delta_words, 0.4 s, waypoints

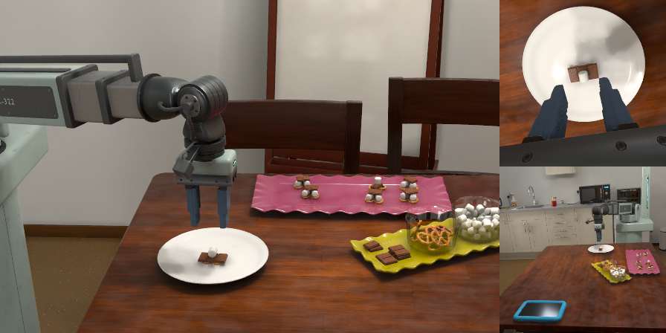R -87 614 1199, 1 100 0, -98 1 18, 40. Camera 1470, -1 40 92, 100 3 0

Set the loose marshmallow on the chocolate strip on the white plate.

R left 2 up 26 near 13 tipaway 0 open 54
